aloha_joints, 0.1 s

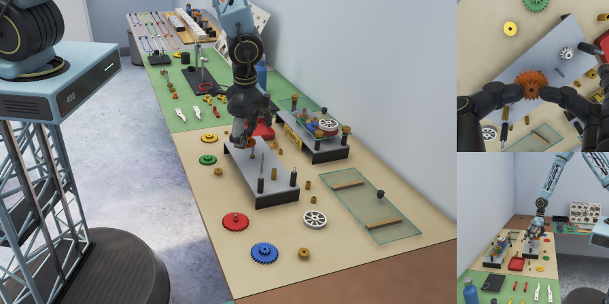R joints 4 36 15 127 -6 15 -62, 568 114 123, 3 13 -99, 25 96 14, 19, tips 0 -24 158, 30 98 175, 0 19 160, -30 96 176. Torso joints 559. Base. Camera 670 -787 666, -14 83 -54, 99 17 0
[0.074, 0.629, 0.264, 2.216, -0.103, 0.267, -1.082, 0.13, 0.000, -0.024, 0.158, 0.030, 0.098, 0.175, 0.000, 0.019, 0.160, -0.030, 0.096, 0.176, 0.559, 0.000, 0.000, 0.000]

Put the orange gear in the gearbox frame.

[-0.051, 0.632, 0.217, 2.196, -0.104, 0.230, -0.755, 0.03, 0.000, -0.017, 0.155, 0.030, 0.098, 0.175, 0.000, 0.009, 0.155, -0.030, 0.095, 0.176, 0.558, 0.000, 0.000, 0.000]
